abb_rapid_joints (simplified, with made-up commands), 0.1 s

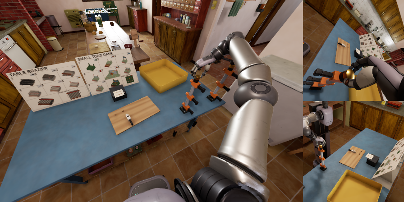R joints 120 51 54 34 -33 -99 -86, 523 -398 324, 0 1 -100, 32 95 0, 25, tips 13 20 105, 20 57 106, 5 58 105, -8 34 55. Torso joints 828. Base. Head -15 49. Camera 127 -24 659, 64 -17 -75, -26 -97 0
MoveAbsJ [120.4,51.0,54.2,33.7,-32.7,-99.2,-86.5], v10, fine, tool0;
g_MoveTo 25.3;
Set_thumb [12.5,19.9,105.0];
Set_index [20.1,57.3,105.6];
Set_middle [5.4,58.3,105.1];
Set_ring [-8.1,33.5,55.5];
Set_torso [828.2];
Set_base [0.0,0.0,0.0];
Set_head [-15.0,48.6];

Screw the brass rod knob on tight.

MoveAbsJ [125.3,55.9,52.6,43.7,-35.6,-91.8,-77.8], v400, fine, tool0;
g_MoveTo 8.5;
Set_thumb [13.5,35.4,100.5];
Set_index [19.0,49.3,103.5];
Set_middle [5.4,51.9,103.3];
Set_ring [-8.1,33.5,53.5];
Set_base [0.0,-0.2,0.0];
